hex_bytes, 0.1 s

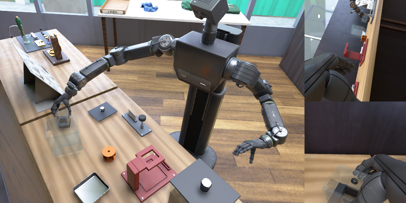R -440 800 819, 7 87 -49, -99 0 -15, 61, tips 13 1 105, 18 74 105, 3 75 105, -10 75 102, -24 77 91. L 473 840 608, -47 69 -55, 87 46 -17, 81, tips 13 10 103, 18 -89 104, 3 -90 105, -11 -90 102, -24 -88 86. Camera 880, 3 64 76, 100 -5 0

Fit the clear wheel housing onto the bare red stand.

80080080080080080056080080F8008007F07FF8007EC8008007EB8008007E3806800800800800800800000800800800800800800800800800800800800800800800
